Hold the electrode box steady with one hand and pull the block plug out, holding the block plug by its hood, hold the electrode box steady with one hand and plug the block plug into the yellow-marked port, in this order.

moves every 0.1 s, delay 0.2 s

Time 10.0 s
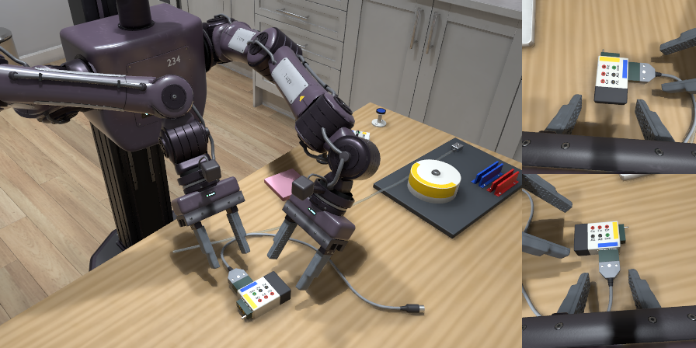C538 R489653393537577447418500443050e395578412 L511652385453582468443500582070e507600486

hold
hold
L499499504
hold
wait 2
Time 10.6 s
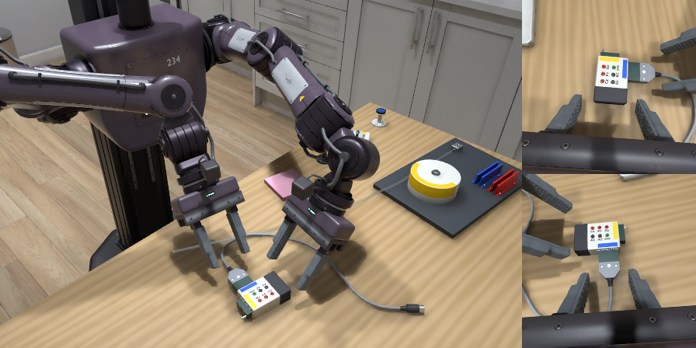C538 R489653392537577448418500443050e395578412 L511653385453582468443500582070e508600487

R500499501500501500497 L495505500
L491511498
L489513497
R500500501 L490512496499500501500
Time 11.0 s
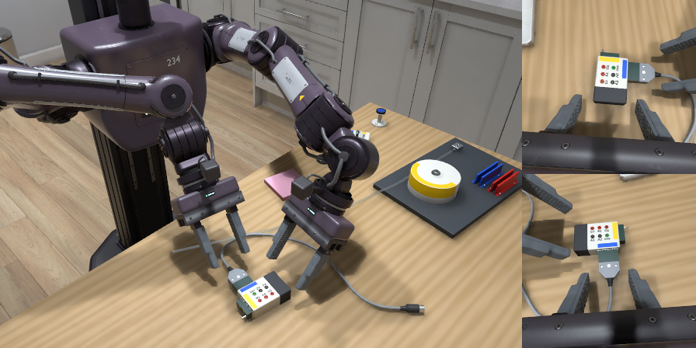C538 R489653392537577447418500443050e395578412 L511653385453582467443500582070e507600486

R502505498 L492509498
R505510494 L494506500499500500460
R507512492 L497502501500500500460
R506512492 L499500503500500500460
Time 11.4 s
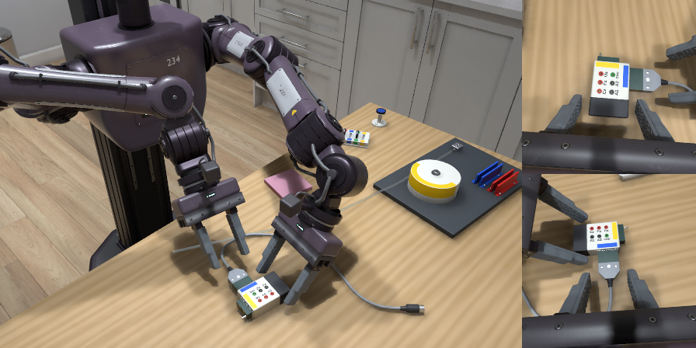C538 R489654392536577447418500443047e395578412 L506659382452582467443500582070e505604485

R504509494
R503505497 L500499503500500500460
R502502499 L500499503500500500460
L499499503500500500490
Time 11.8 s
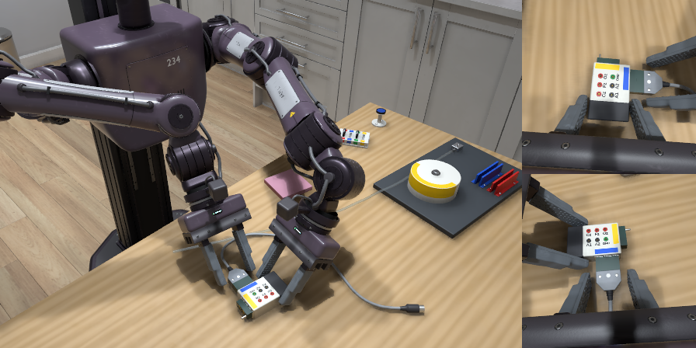C538 R492659388536577447418500443047e398581411 L506660382453582467443500582050e505604484

L499499503500500500490
R500498502500500500460 L499499504500500500490
R500498501500500500460
R500499501499500500460
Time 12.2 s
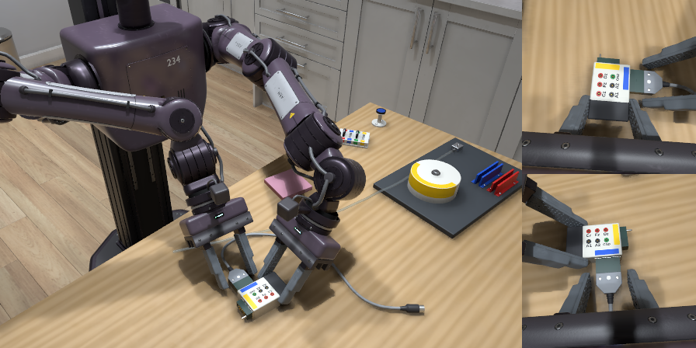C538 R492660387536577447418500443047e399581411 L506660382453582467443500582049e505605484

hold
R499499502500500500466
L500499503
hold
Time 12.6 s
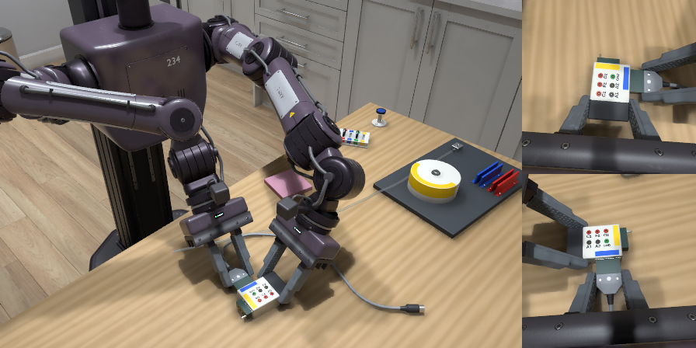C538 R492660387536576447418500443032e399581411 L506660382453582467443500582049e505604484

R498500503500501501500 L501499502
R497500505501501501500 L502499502499499500500
R496500507502501501500 L503499502499498499500
R495501507502501502500 L504499501
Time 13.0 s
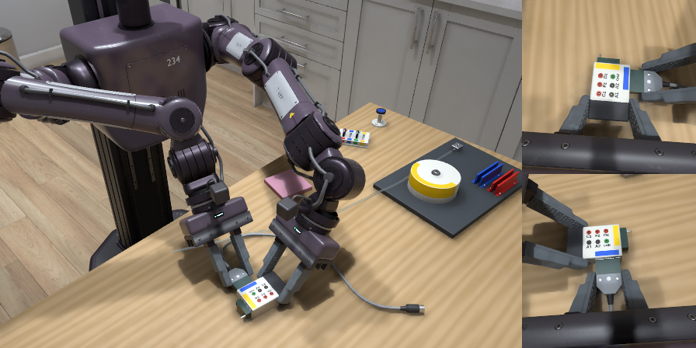C538 R492660387536576447417500444032e399581411 L506660382452582468444499583049e505605484

R495501508502501502500
R494501508502501502500 L506499499
R494502508 L507499498498496498500
R494502507502500502500
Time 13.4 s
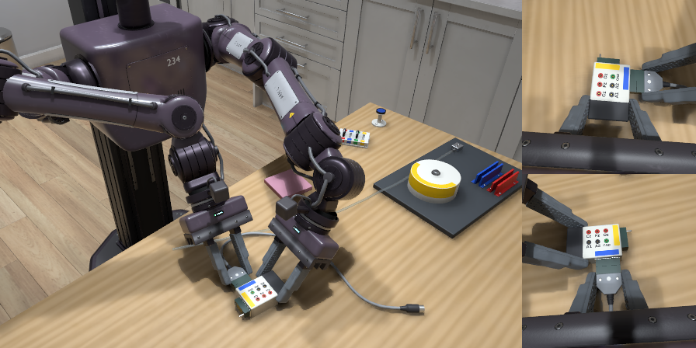C538 R492660388535577447416500445032e399580411 L505660382452582468445499583049e505605484

R497500504
R498498503501501501500
R498498505499500500500 L498499504500500500500
R498497507497498498500 L497499505500501501500
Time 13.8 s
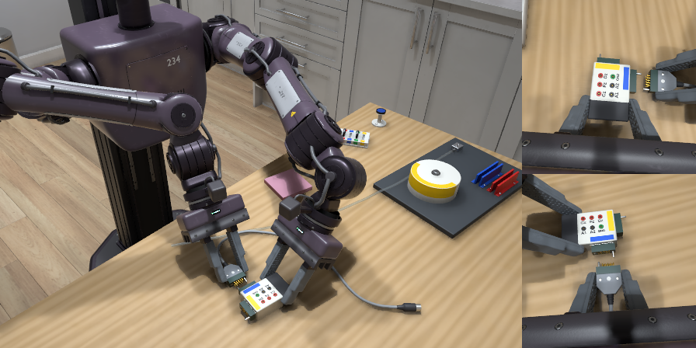C538 R490660390533579448416499445032e399580411 L507660381454582466442501581049e505604484

R498496506498498498500e495504497 L496500505501502501500
R499497503499499498500
R500499502499499499500 L498499503
R500499502
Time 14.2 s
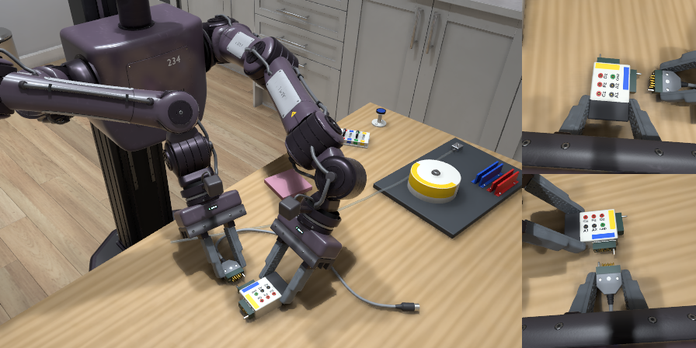C538 R489659392535577447417500444032e397580411 L506660382453582467443500582049e505605484

hold
hold
hold
hold
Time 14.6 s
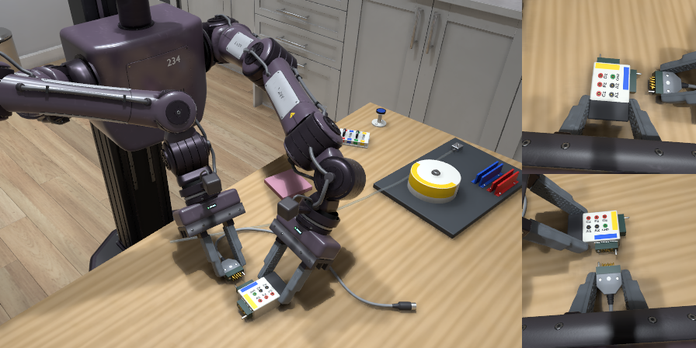C538 R489659392536577447418500443032e397580411 L506660382453582467443500582049e505605484

hold
L499499504
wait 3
R497494498500494500500
R494488495500488500500
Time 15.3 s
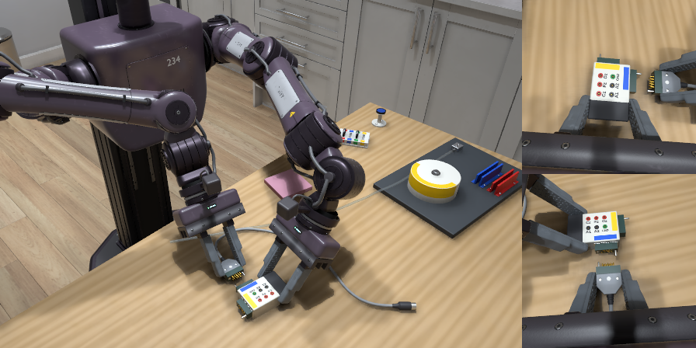C538 R489659392536577447418500443032e397580411 L506660382453582467443500582049e505604484

R491483492500481500500
R490482489500476500500
R490487487500475500500
R492494487500475500500
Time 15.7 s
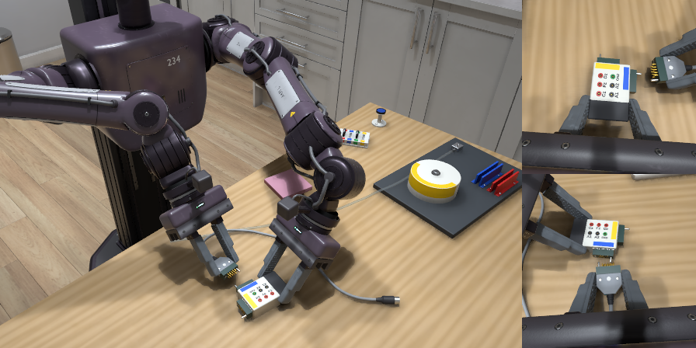C538 R486654389547577456432500427032e385582410 L506660382453582467443500582049e505604484

R495498486500474500500
R495499485500474500500 L500499503
R496499486500475499500
R498499486500475499500
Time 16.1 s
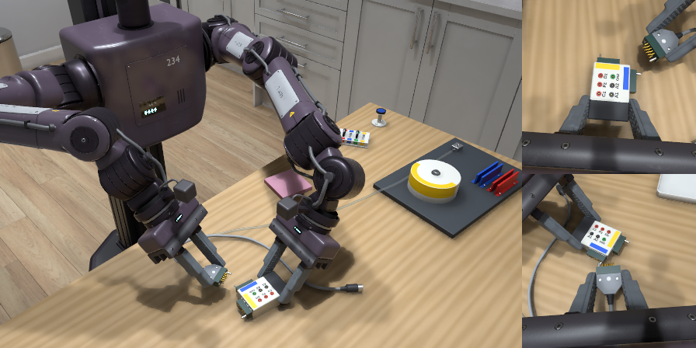C538 R483652382560577478465500406032e368590410 L506660382453582467443500582049e505604484

R500500485499474500500e513502494
R502502485499474500500
R503505486500475500500
R504508488500476500500
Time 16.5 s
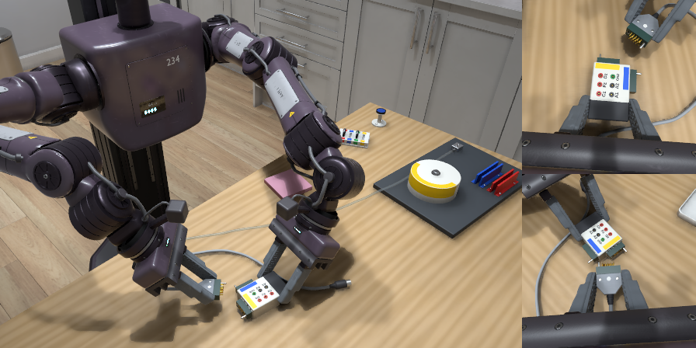C538 R482652375564576503504500400032e368593409 L506660382453582467443500582049e505604484

R508511489500475500500
R511513490499475500500
R511511495499481500500
R508507499500488500500
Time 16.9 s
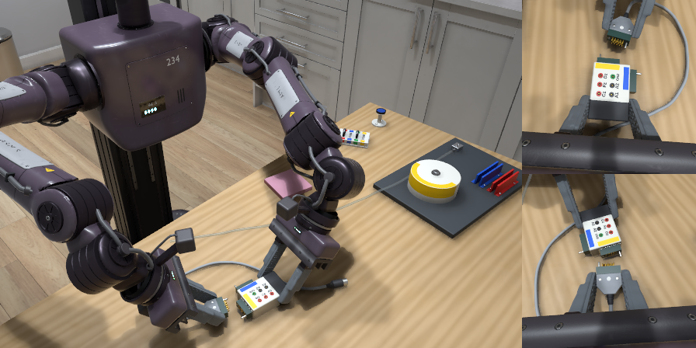C538 R485657369558576528542501409032e383591406 L506660382453582467443500582049e505604484

R503502501500494500500
hold
hold
hold
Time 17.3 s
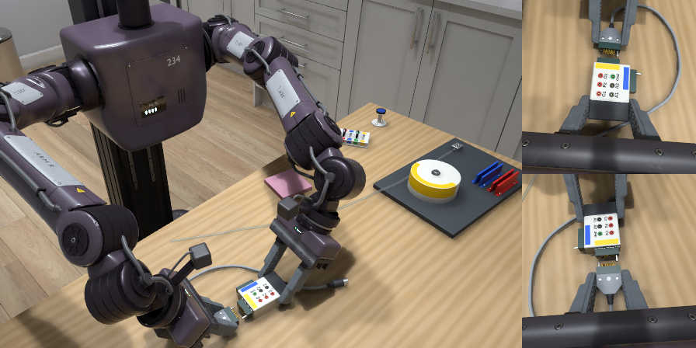C538 R488660367553576537557500417032e396591406 L506660382453582467443500582049e505604484

hold
R501500502500500499500
R502500503500499499500
R503499504
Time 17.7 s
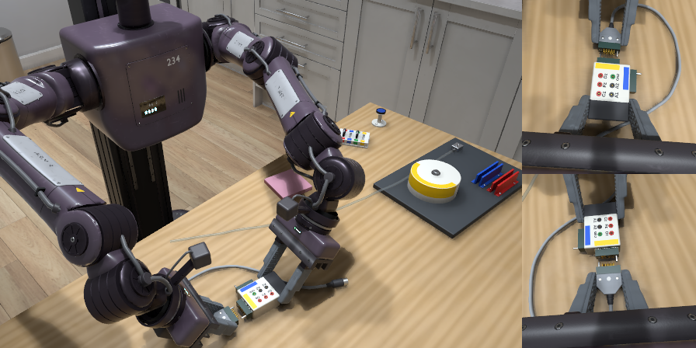C538 R488660368553576536556500417032e396591406 L506660382453582467443500582049e505604484

R504498504
R505499505 L498499503
R506499506500499500500 L496499503
R506499506500499499500 L495500502499501501500
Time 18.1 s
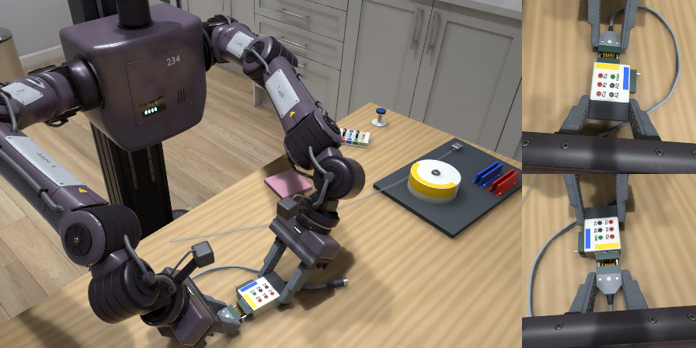C538 R489660368554576537557500418032e397592405 L506660382453582467443500582049e505604484

R506499507500499499500 L493500502499502501500
R507499508500498499500 L491500501499502501500
R509499508 L490500501
R509499509 L489501500499503502500
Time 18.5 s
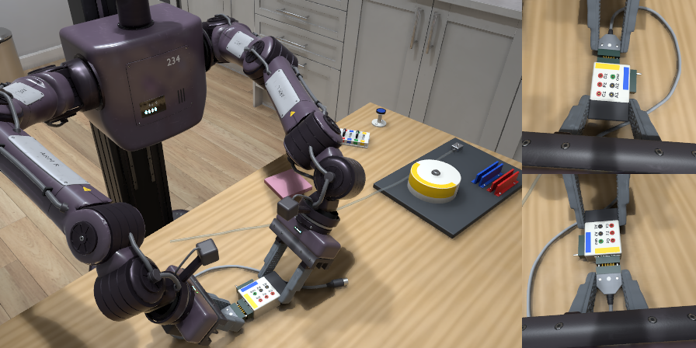C538 R490660369553576537558500418032e397592406 L506660382453582467443500582049e505604484

R510499510501498498500 L488501500
hold
L487501501
hold
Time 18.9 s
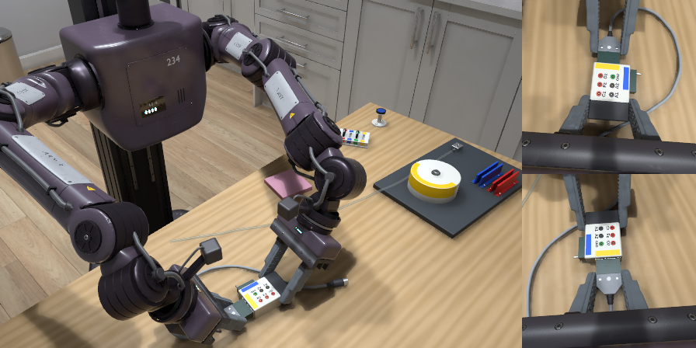C538 R491660370553576538558500419032e398592406 L506660382453582468443500582049e504605484

hold
R505499507500499499500 L490500502499502502500
R502499505500500499500 L493500503499501501500
R499500502500501500500 L497499503499500501500
R497500500 L500499504500499501500
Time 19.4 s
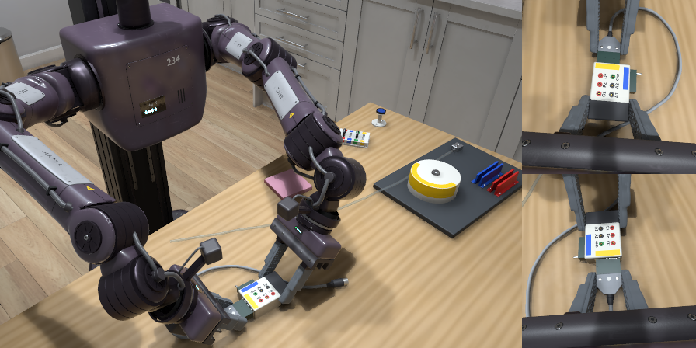C538 R491660370553576537558500419032e398592406 L506660382453582468443500582049e505604484

R497500499500502500500
L502498504
hold
hold
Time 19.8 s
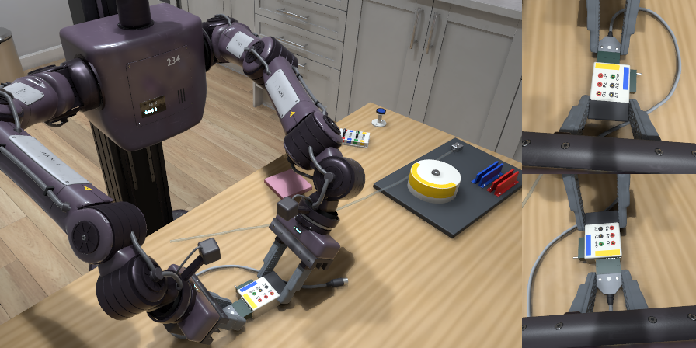C538 R491660370554576537557500418032e397592405 L506660382453582467443500582049e505604484

R499500500499500501524 L501499504500500500526
R500500501 L500499503
R500500501500500500500
hold
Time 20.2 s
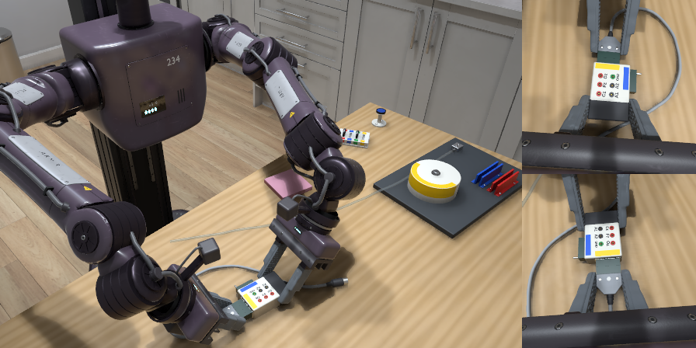C538 R491660370553576537557500418032e397592406 L506660382453582467443500582049e505604484

hold
R499498502 L499498504
R497495500 L501495505
R494491497 L504491507499500500500
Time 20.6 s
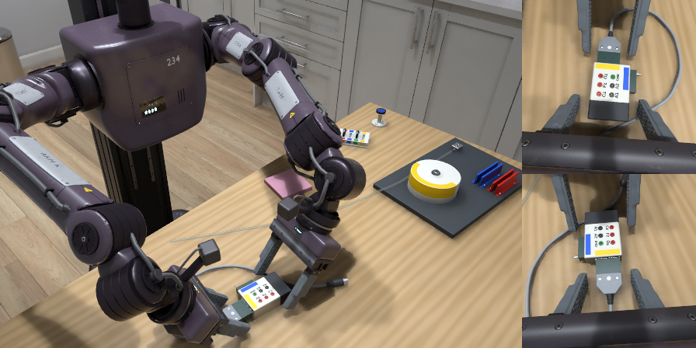C538 R491660370554576537557500418056e398592405 L506660382453582468443500582075e505604484

R487480493 L511480512
R480470489 L517469516
R477466487 L519464518
R479469487 L518467517
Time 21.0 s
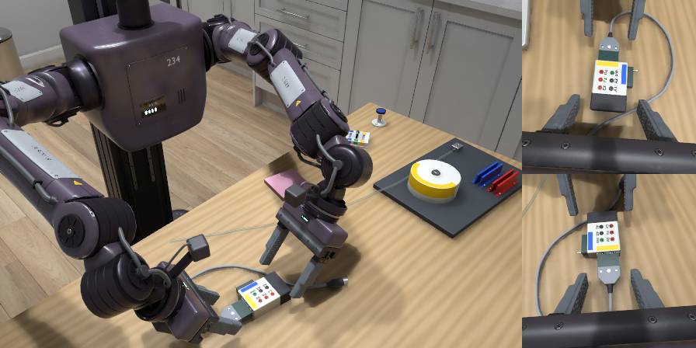C538 R487654367554576537557500418056e396590406 L510653384453582467443500582075e507601486

R487481493 L511480511
hold
hold
R500500501
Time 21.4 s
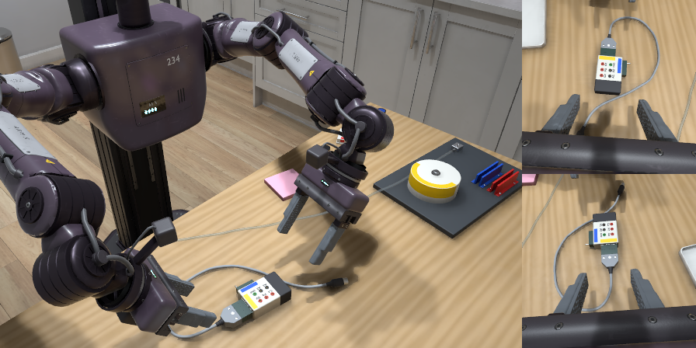C538 R479643362554576537557500418056e394584408 L516642389453582467443500582075e511593490

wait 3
R500499502
hold
R500498502
hold
hold
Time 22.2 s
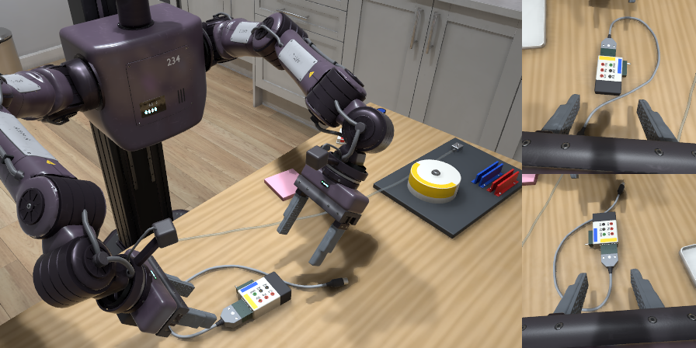C538 R480644362554576537557500418056e394584408 L516642389453582467443500582075e510594490

hold
hold
hold
hold
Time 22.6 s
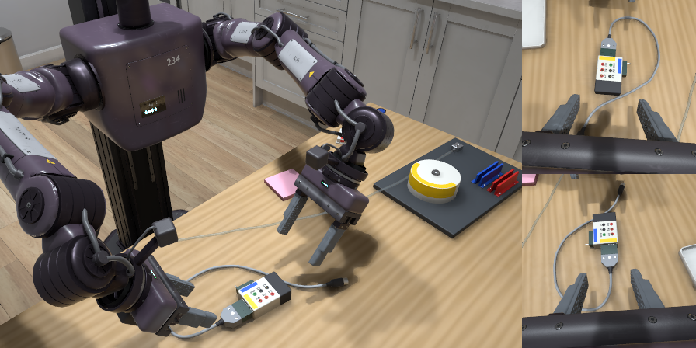C538 R480644362554576537557500418056e394584408 L516642389453582467443500582075e510594490

hold
hold
hold
hold
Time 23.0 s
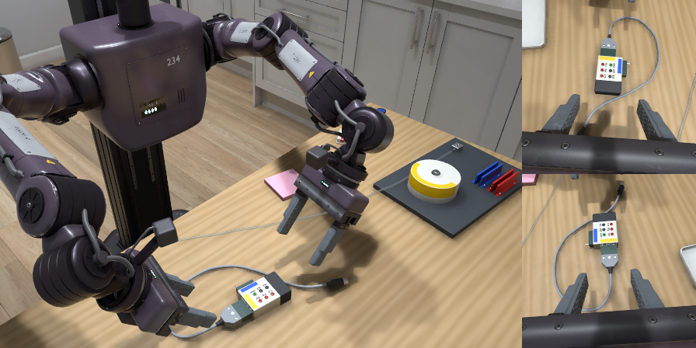C538 R480644362554576537557500418056e394584408 L516642389453582467443500582075e510594490

done
